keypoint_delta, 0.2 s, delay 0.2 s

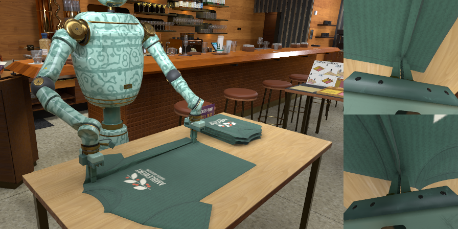R -302 582 975, 0 100 -1, 70 -1 -72, 5. L 135 582 1397, -1 100 0, -69 -1 72, 4. Base. Camera 597, 1 30 95, 100 -3 0

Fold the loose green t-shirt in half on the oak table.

R500495500505501495498501501 L501494499503501495497501502
